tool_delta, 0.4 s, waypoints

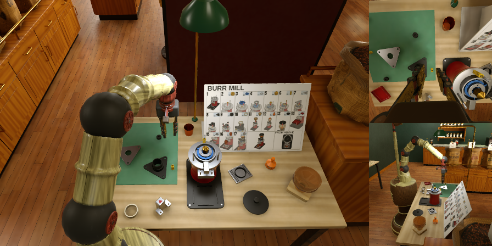R -78 866 721, 0 100 -1, 100 0 1, 32. Base. Camera 1084, -1 75 67, 100 1 0

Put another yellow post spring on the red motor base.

R520364553500500500500 B500500500
